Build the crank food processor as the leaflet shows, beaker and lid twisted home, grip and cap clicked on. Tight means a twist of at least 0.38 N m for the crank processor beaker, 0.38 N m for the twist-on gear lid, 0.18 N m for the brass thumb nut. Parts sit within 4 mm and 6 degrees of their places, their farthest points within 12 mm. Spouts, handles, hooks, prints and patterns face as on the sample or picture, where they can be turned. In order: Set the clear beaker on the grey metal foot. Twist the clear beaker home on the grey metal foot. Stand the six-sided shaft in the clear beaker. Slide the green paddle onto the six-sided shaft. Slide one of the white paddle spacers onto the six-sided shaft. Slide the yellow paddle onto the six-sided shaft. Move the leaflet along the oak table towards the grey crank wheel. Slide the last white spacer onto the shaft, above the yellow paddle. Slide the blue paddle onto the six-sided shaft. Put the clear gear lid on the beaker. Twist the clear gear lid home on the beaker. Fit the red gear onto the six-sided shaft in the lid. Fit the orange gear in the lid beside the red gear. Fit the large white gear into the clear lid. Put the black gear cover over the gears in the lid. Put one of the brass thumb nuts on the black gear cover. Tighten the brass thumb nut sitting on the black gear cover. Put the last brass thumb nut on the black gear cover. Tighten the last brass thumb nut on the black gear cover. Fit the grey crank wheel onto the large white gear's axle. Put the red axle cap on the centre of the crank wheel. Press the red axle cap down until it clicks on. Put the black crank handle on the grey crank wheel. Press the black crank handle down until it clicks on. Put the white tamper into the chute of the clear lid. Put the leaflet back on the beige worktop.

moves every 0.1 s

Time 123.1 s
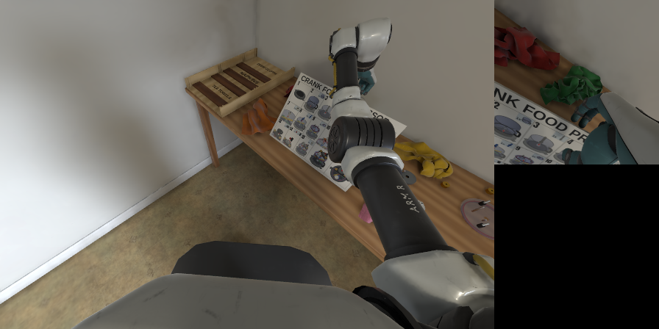C556 R587607394481597485577525559041t515520624i524576625m505575625r490540561l479540556e555573311 E504556

R501472500i500498501m502499500l500499504
R500472500m501499500r500501503
R500474499
R499483499r500500501
hold
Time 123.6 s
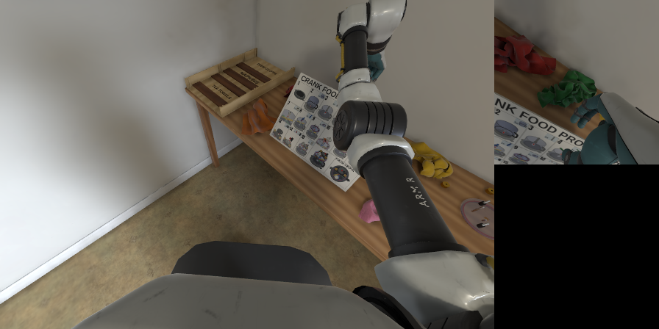C556 R588596395481597485577525559040t515519625i523574626m506574625r490540565l478539559e555565313 E504556

hold
hold
R499498498
E492499
E469498
E437496
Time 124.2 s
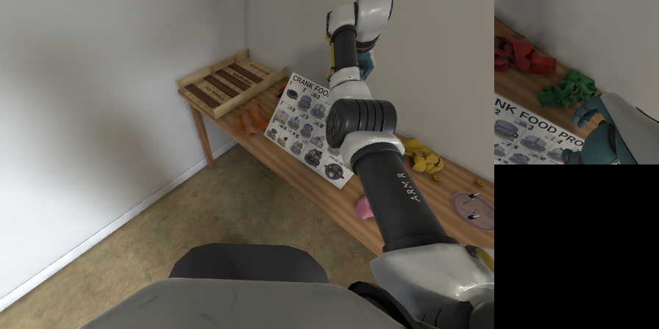C556 R581596398481597484575525562040t515519625i523574626m506574625r490540566l478539559e552565315 E502555

E404494
E382493
E374492
E383493
E408494
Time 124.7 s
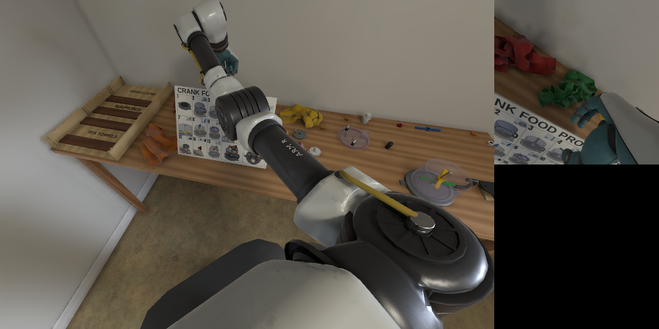C554 R465597412494597476523525594040t515519625i523574626m506574625r490540566l478539559e491566328 E465553

E443496
hold
hold
hold
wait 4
Rt500497501i499505501m500496498
